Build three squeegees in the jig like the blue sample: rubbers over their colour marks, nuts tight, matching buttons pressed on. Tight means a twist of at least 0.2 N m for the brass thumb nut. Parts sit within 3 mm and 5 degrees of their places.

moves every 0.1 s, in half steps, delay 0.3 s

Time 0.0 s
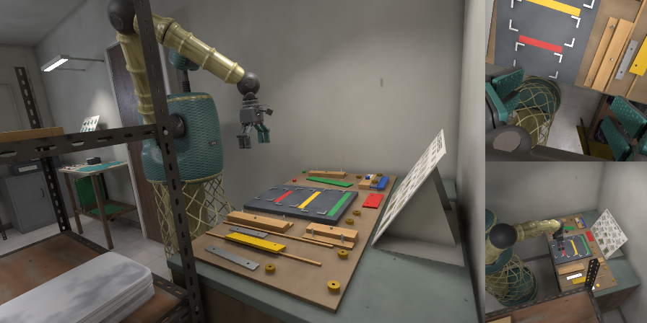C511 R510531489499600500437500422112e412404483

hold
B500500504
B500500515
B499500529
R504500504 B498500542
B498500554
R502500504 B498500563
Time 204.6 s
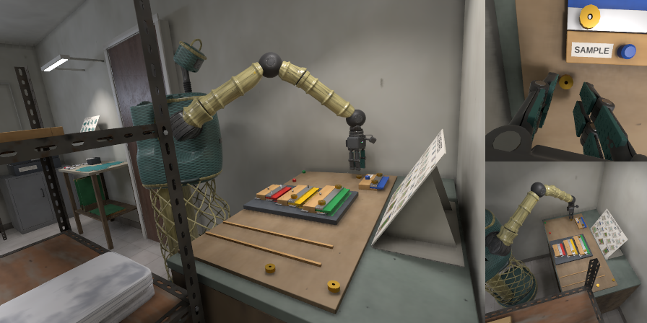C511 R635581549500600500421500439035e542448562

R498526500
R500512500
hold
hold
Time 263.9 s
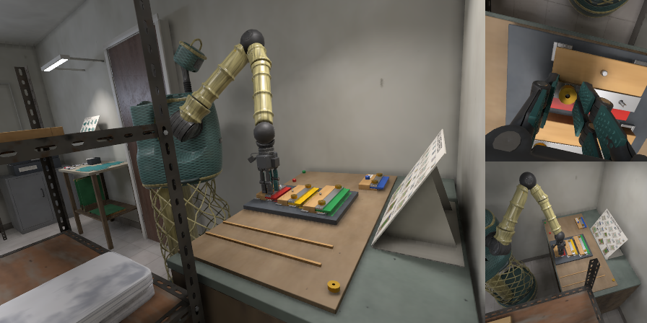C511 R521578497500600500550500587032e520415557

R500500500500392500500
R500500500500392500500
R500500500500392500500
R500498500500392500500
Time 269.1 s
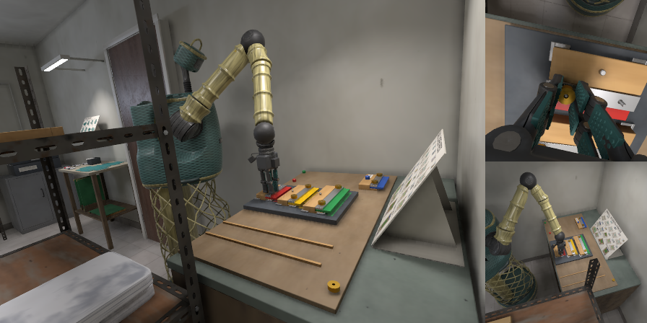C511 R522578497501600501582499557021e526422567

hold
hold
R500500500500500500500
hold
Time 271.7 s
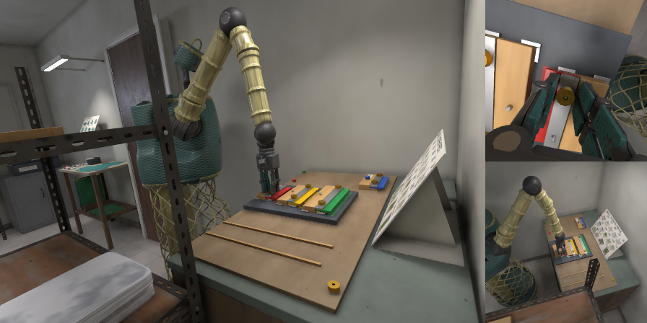C511 R521578497499600501412499547032e501405526

R500500500500394500500
R500500502500392500500
R500498502500392500500
R498498500500392500500
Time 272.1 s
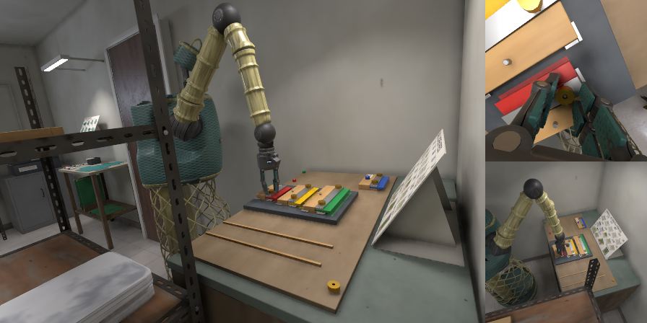C511 R521578497499600501408500461032e495404517

R498500500500392500500
R500500500498392500500
R502500502500394498500
R500500502500394498500
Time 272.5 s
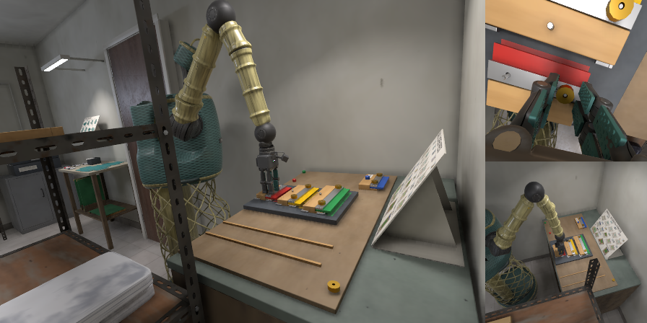C511 R521578497499600501458500409032e490404510

R498500500500392500500
R500500500500392500500
R502498502500410500500
R500498500498452500500
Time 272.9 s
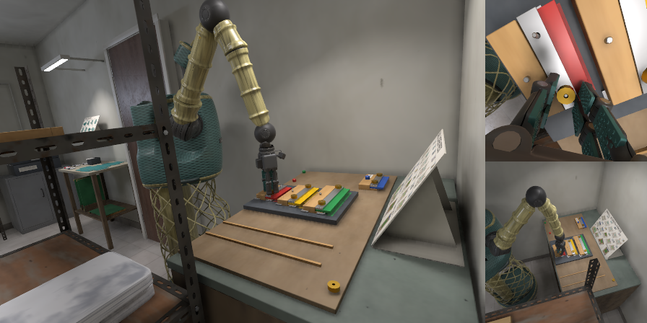C511 R521578497500600500538500408032e484406501

hold
R500500504500500500500
hold
hold
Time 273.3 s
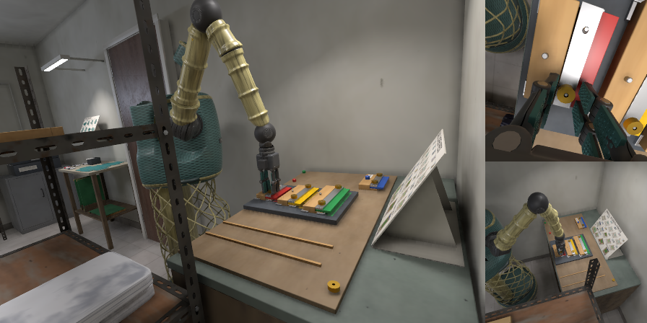C511 R521578497500600500580500440032e480407495

R498500500500544500468
R500498500500586500500
R502498502500600500500
R500498502500600500500
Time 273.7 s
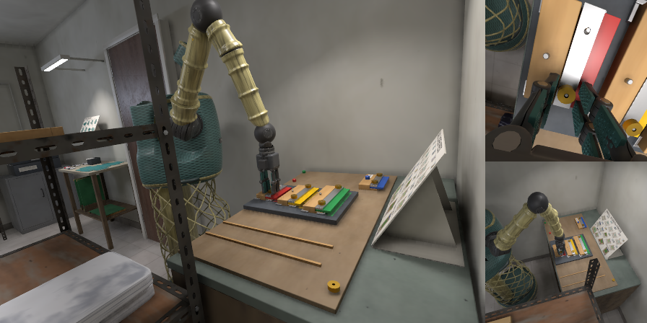C511 R521578497500600500577500436032e481406497

R500500498500600500500
R500498498500600500500
R500498500500600500500
R500498498500600502500
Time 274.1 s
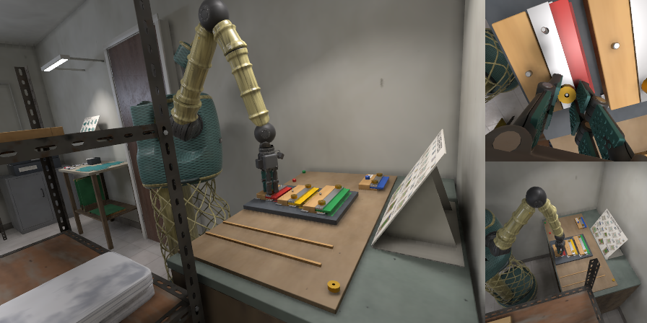C511 R521578497499600500512500401023e488405507

R500498498500602502500
R500498498498602500500
R500498498498600500500
R500498496498600502500
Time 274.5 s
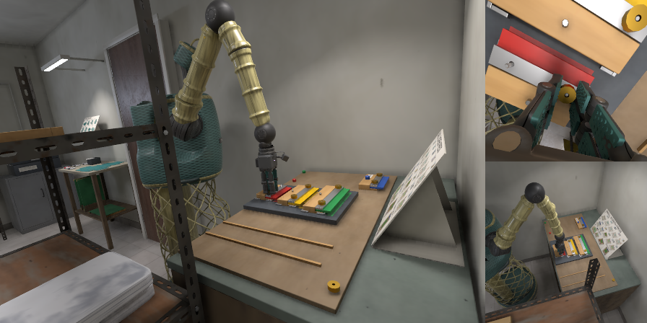C511 R521578498499600501439500421023e493404514

R498498496500600502500
R498498496498600500500
R496500496498600502500
R496500498498596502500
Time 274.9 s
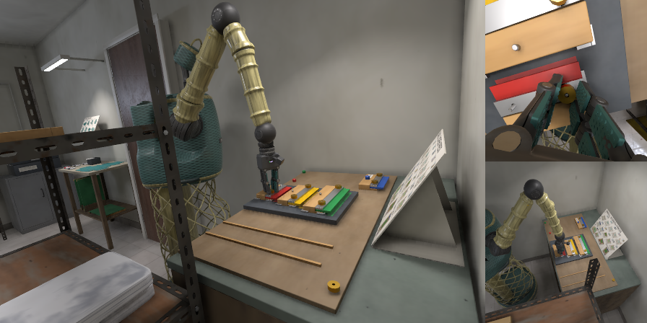C511 R522578498499600502401499486023e498404521

R496500498498576502500
R496500498500554502500
R496500498500544502500
R496500498498542502500
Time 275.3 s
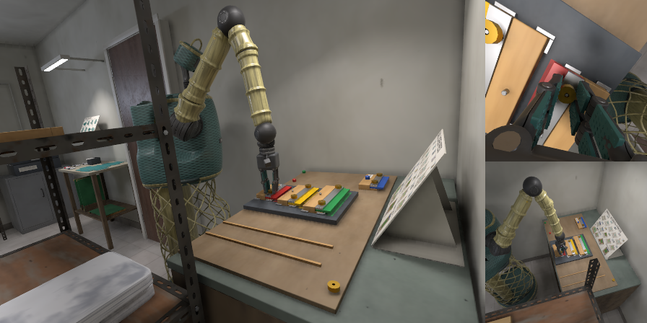C511 R522578498500600501417499556023e503405529

R496500498498542502500
R494500498498542500500
R494498498500542500500
R494498498500542502500
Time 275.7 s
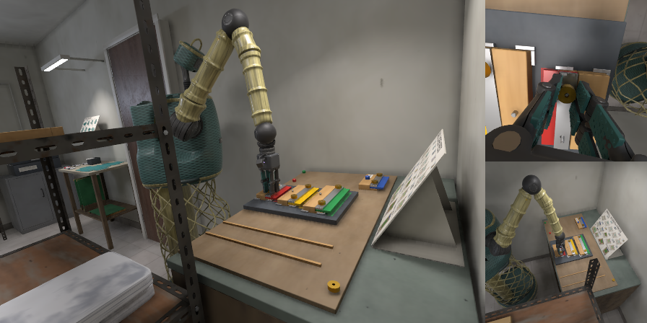C511 R522578497500600501442499581023e507407534

R498500500500542502500
R498500500500542502500
R498498498500542500500
R498498498498542500500e512508525
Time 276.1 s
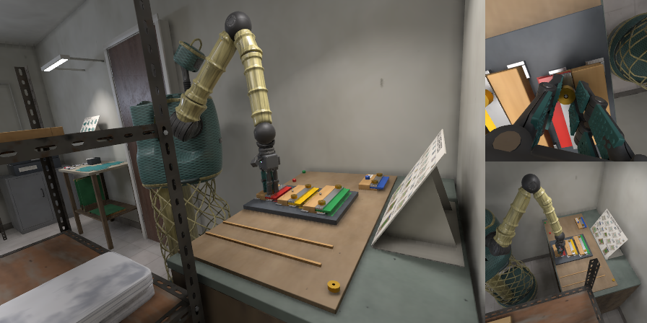C511 R522578497500600501471499596021e510408540

R498498498498532500500
R498498498500520500500
R498498498500514500500
R500500500500498500500
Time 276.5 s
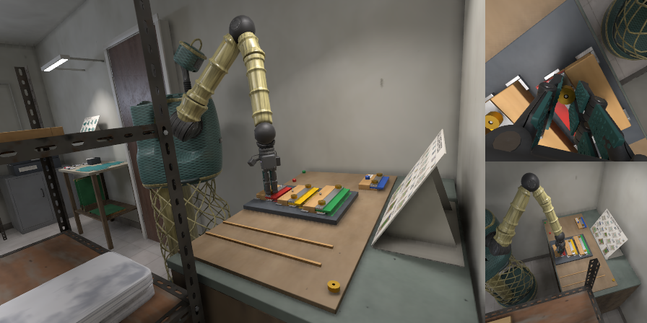C511 R522578497500600501502499600021e513410544

hold
hold
hold
hold
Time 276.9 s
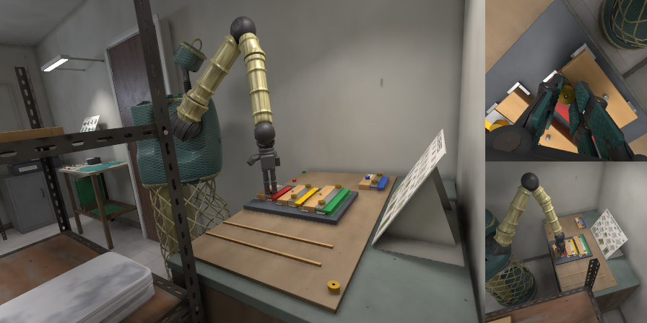C511 R522578497500600501507499600021e513410544

R498500500498516502500
R496500500498534502500
R498500500498540502500
R498500500500538500500
R498500500500536500500
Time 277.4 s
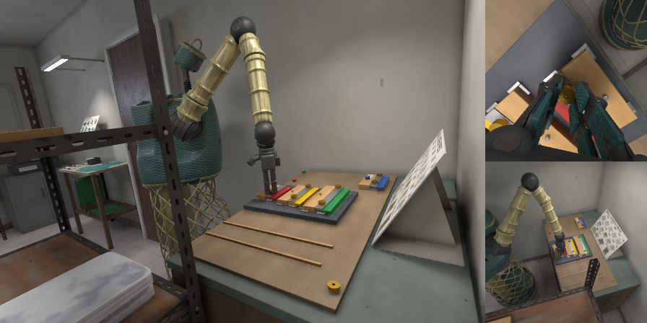C511 R522578497500600501515499599021e515411548

R498500500500532500500
R498500500498520502500
R498500500500510502500
hold
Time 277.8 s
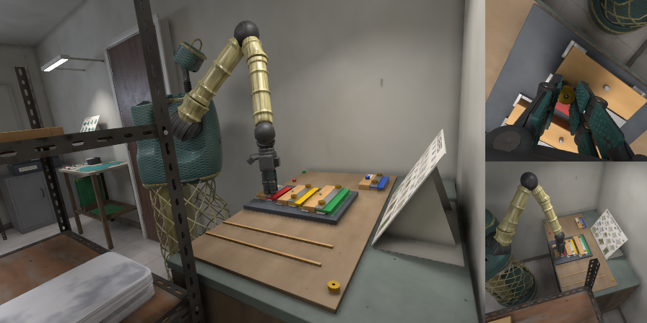C511 R522578497500600501542499591022e518413553

hold
R498500500500502500513
hold
hold
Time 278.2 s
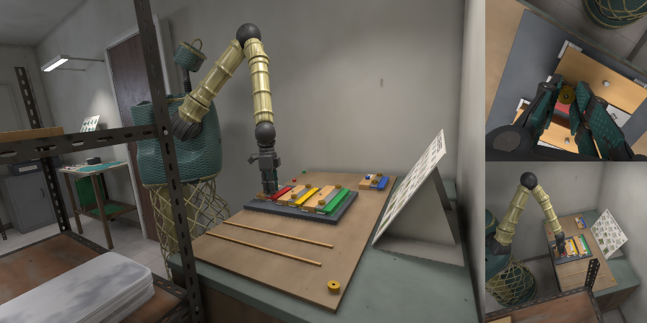C511 R522578497499600501545500589022e519414554

hold
R500496500
R500480500
R500462500498496500500
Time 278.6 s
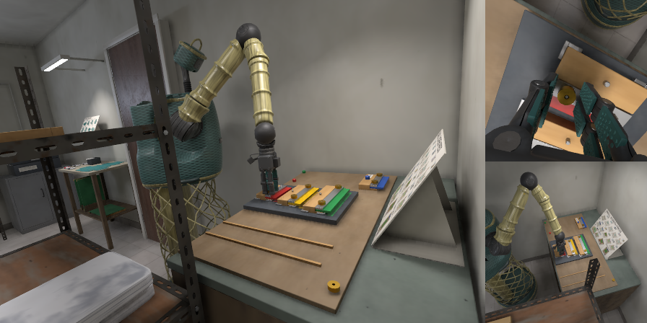C511 R521578497499600501546499589035e519414554

R502444498498480500500
R503440492500460500500
R507456483502438500500
R508476477500422500500
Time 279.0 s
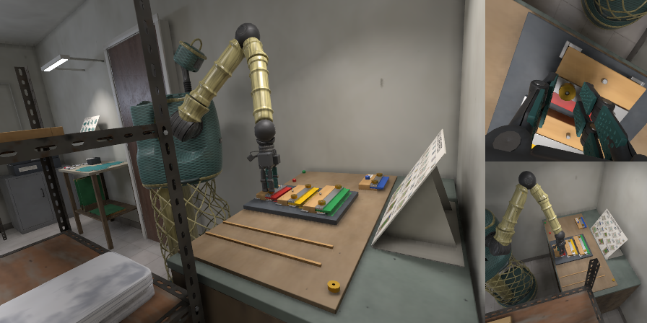C511 R521572497499600500543500590036e515411561

R510486477500422500500
R509486485500434500500
R507488489500452500500
R506492494500468500500
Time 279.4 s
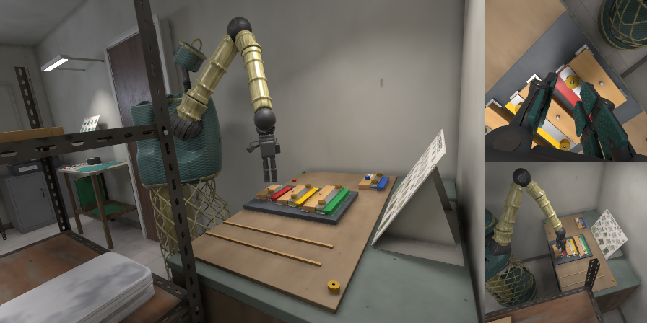C511 R523564493500600500495500600035e507403554

R502498496500484500500
hold
R498500502500500500500
hold
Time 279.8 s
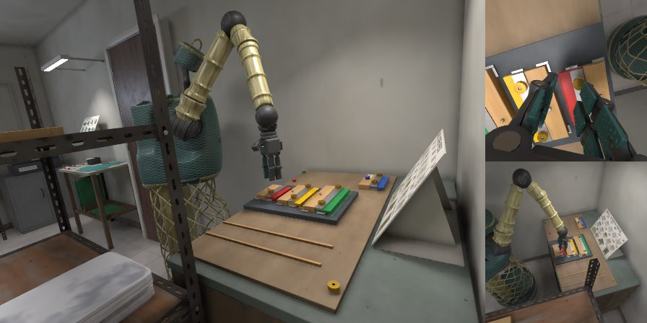C511 R524562491500600500462499593035e503401549

hold
hold
R500498500 B500500495
B500500482
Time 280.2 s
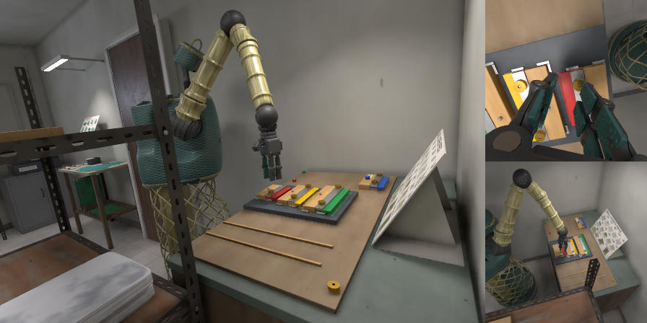C511 R524562491500600500462499592036e503401549

B500500465
R496500496 B500500450
B500500442
B500500442
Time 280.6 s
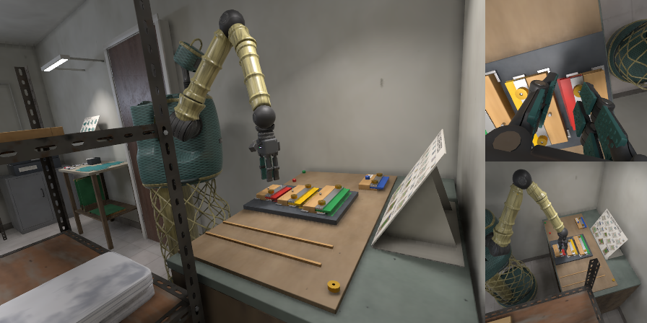C511 R517562485499600500467500594036e499401545

B500500449
B500500461
R502500502 B500500479
hold
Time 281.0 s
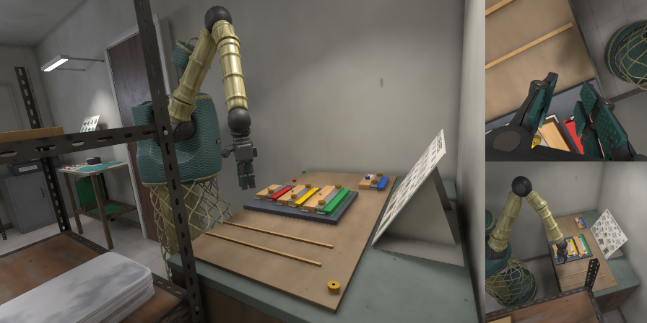C511 R492562470500600501483499599036e485401531

R504500504
hold
hold
hold
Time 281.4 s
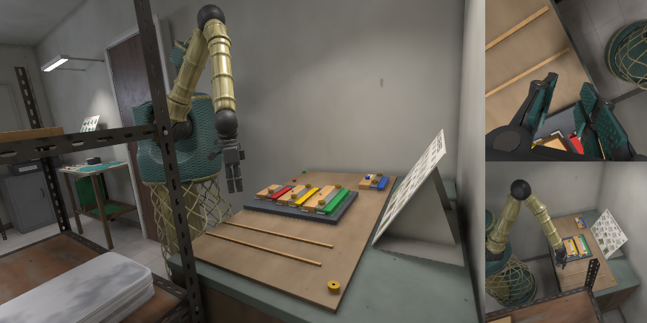C511 R487562467500600501487499599036e481401529

hold
hold
R509500483500488500500
R519502462500472500500
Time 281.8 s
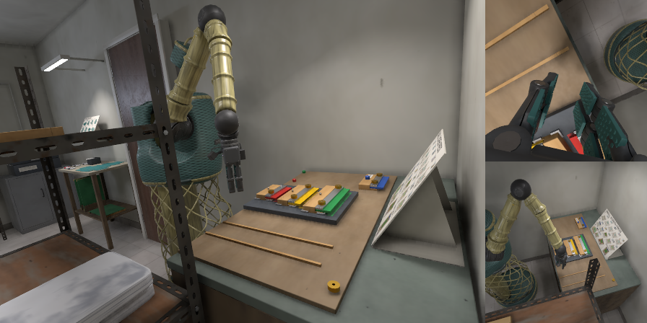C511 R487562467500600501487499599036e482401529

R533504437500456500500
R544504418500442500500
R551502406500432500500
R554504397500428500500
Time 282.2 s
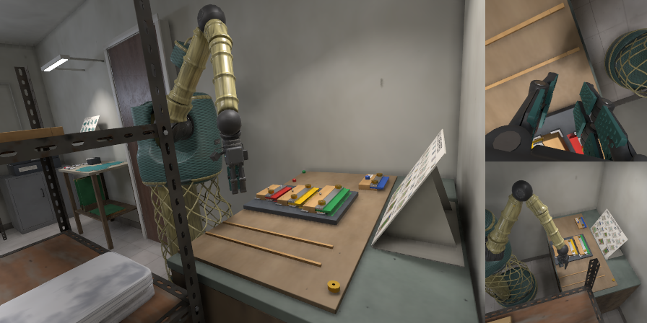C511 R491562459500600501468499595036e481403523

R556504395498426498500
R556504395498424498500
R554504395500424498500
R556504395500424498500
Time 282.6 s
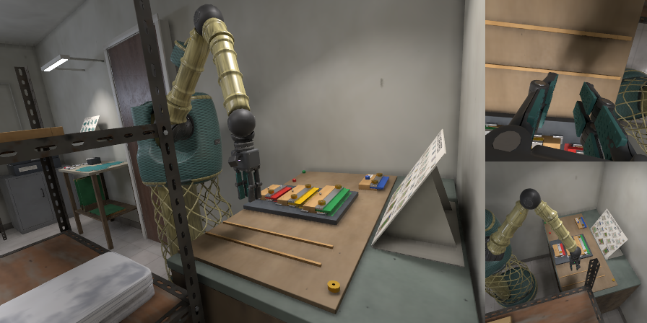C511 R504564434499600501419499559035e479409505

R556504395498424498500
R556504395498424498500
R556504395498426498500
R556504395498426498500
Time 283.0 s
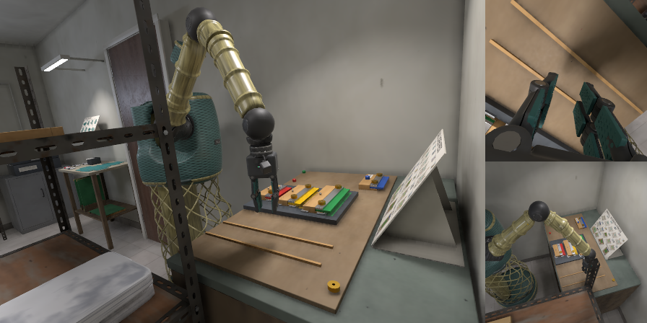C511 R514565413499600501401499511036e474420486

R558504395500424498500
R558504395500424498500
R558506395498424498500
R556510401498426498500
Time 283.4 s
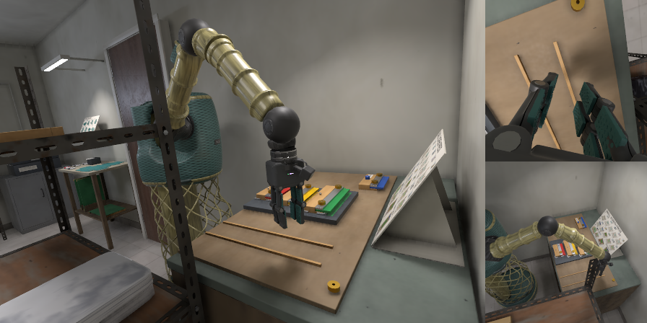C511 R526566390499600501411500455035e470436468

R546528422498442498500
R532548445498460496500
R518550472500478496500
R507540493500492498500
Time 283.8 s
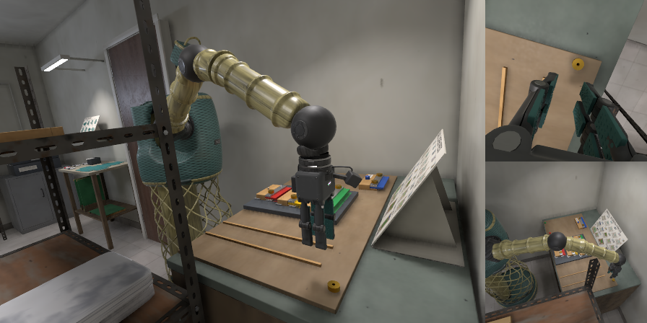C511 R537569368498600501445500416036e471461455

R504520504
hold
hold
hold
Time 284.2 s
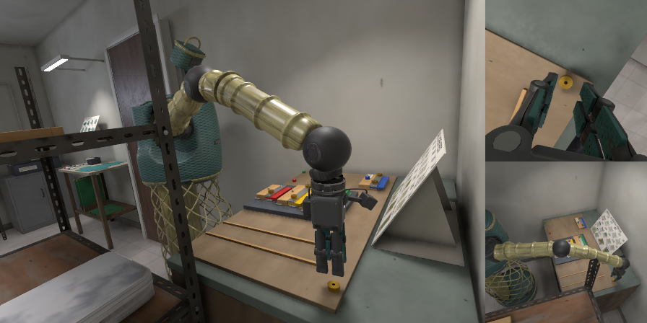C511 R538578364499600501454501411036e473472452

R500500502
hold
R500498504
hold
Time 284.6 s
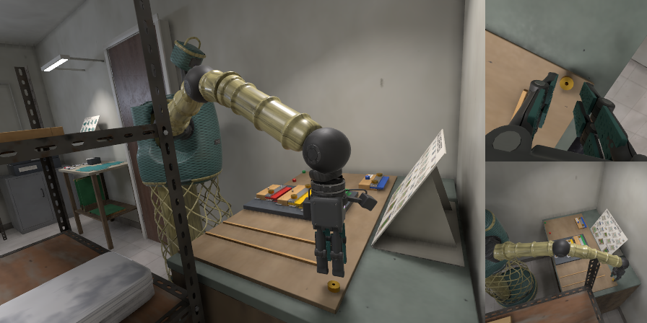C511 R539578364500600501454501411036e473471453

hold
R500498502
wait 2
R500514502
R498530502
R498542500
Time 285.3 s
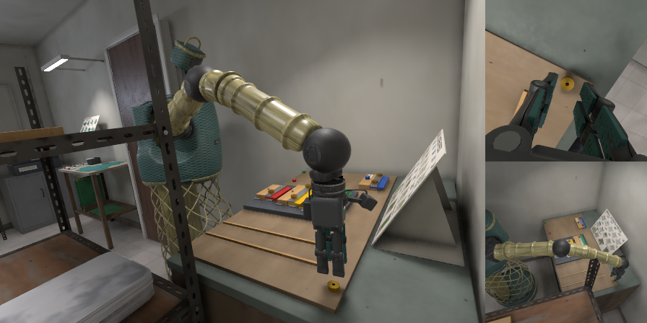C511 R539578364500600501454501411036e473471453

R500544500
R500536502
R500522502
R500508502
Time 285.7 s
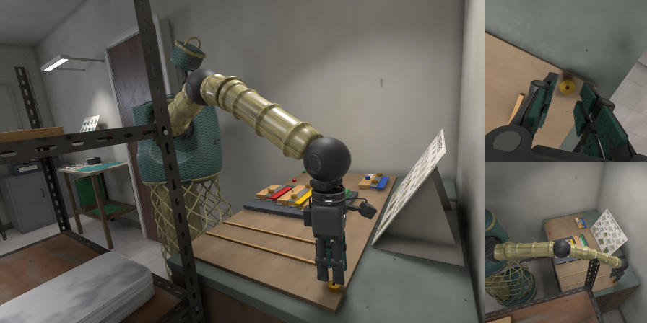C511 R539585364499600501454501411036e475477452

hold
hold
hold
hold
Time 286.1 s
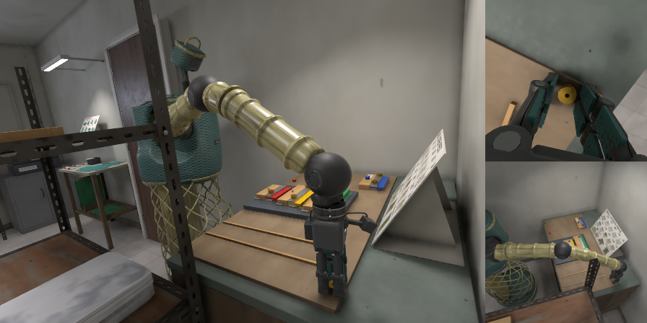C511 R539590364500600501454501411036e475479451

hold
R498496502
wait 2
R500498500
hold
R500498502498500500465
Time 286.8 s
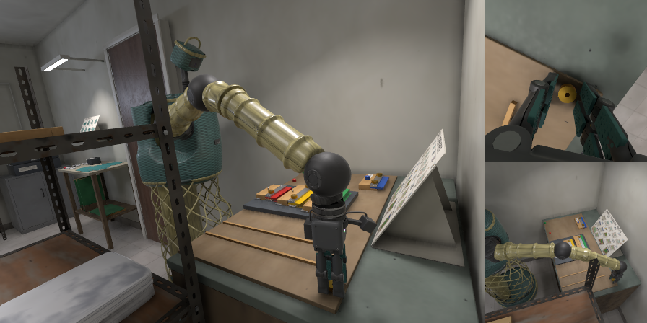C511 R538589364500600501454501411036e475478451

hold
hold
hold
hold
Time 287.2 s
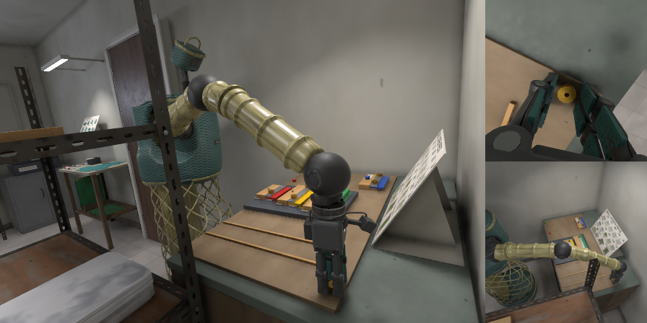C511 R538589364499600500454500411022e475478452

hold
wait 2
R500486502
R500464502
R500436504500498500500
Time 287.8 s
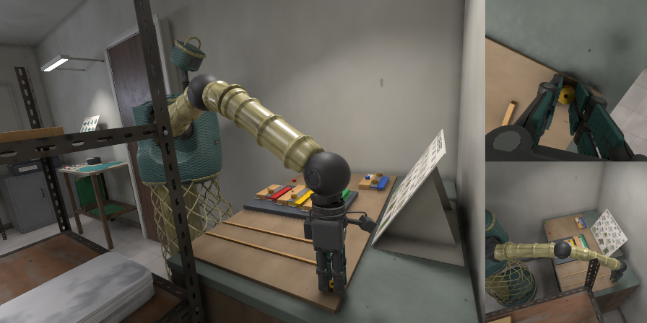C511 R538589364499600500454500411021e475478452

R499408508
R499404534500488500500e490412523
R496420575500472500500e489386537
R494448605500458502500e483384543
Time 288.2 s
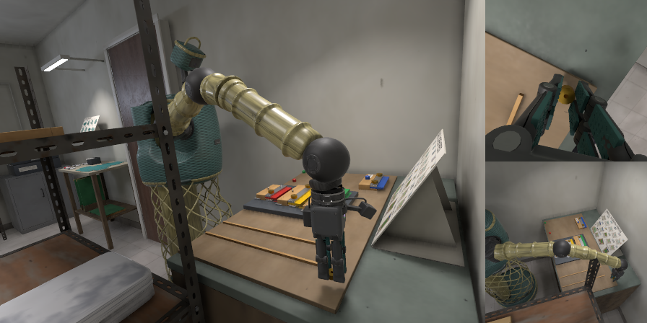C511 R538577365500600500455500411021e473469453

R494474623500452502500
R494494629502450502500
R492502629502448502500
R494502631502448502500
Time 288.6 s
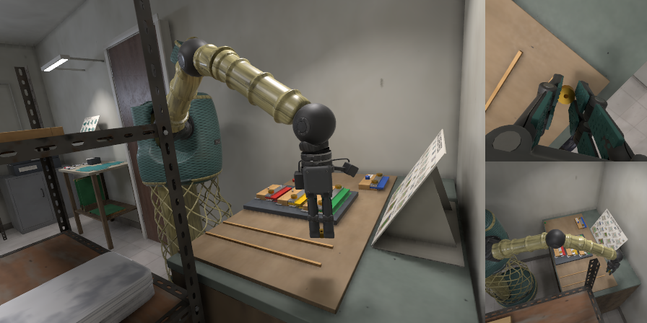C511 R538565385500600499481499402021e469445462

R495498633502448502500
R495498633502448500500
R495500633502448500500
R494500631502448502500
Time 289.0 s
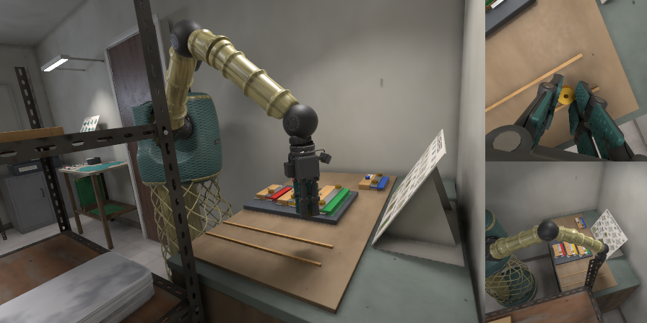C511 R537565416500600500525500403021e464430470

R496500631502448502500
R494500631502448500500
R494500631502448500500
R494500631502448500500
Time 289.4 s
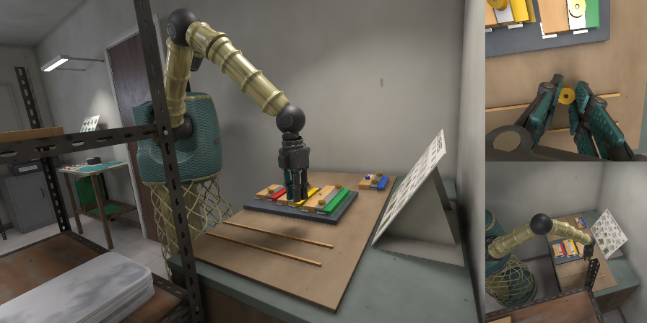C511 R536565441500600500556500417021e462420477

R494500631502448500500
R494500631500448500500
R494500629500448500500
R494500629502448502500
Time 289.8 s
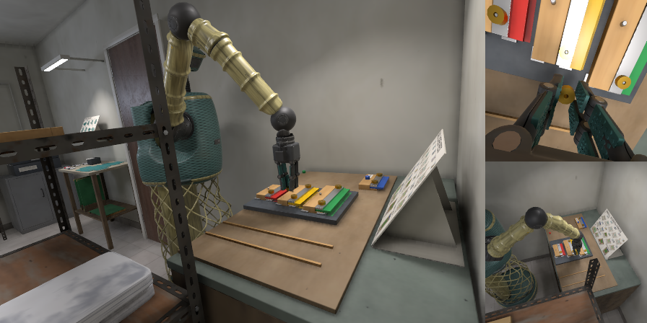C511 R535565469500600500584500445021e462413485

R494500629502448502500
R496508621502452500500
R496518607502458500500
R496530577502470500500
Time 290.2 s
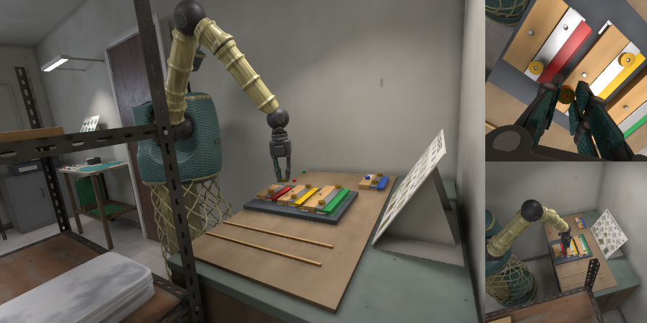C511 R535565497499600500598501482021e466408494

R499540538502486500500
R501534512502496500500
hold
hold
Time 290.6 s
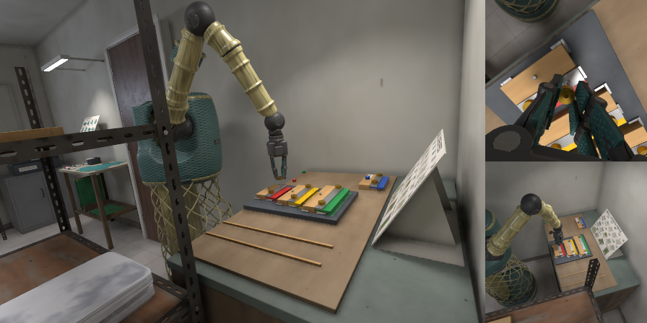C511 R534572514499600501600501505021e475409501

hold
R500500500
hold
hold
